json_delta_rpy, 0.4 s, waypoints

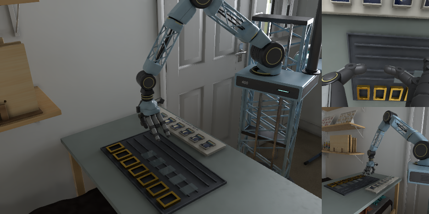R 615 -363 79, 0 2 -100, 27 96 1, 42, tips 0 -34 158, 30 124 157, 0 32 160, -30 123 159. Base. Camera 1634 594 882, -68 -59 -43, -64 77 -3

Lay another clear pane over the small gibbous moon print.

{"arm": {"position": {"x": 104.2, "y": 81.4, "z": -24.1}, "rotation": {"roll": -0.9, "pitch": -0.3, "yaw": -0.6}, "thumb": {"thumb_x": 0.0, "thumb_y": 0.5, "thumb_z": 0.1}, "index": {"index_x": 0.0, "index_y": -0.3, "index_z": 0.3}, "middle": {"middle_x": 0.0, "middle_y": -0.6, "middle_z": -0.1}, "ring": {"ring_x": 0.0, "ring_y": 2.5, "ring_z": -2.4}}}
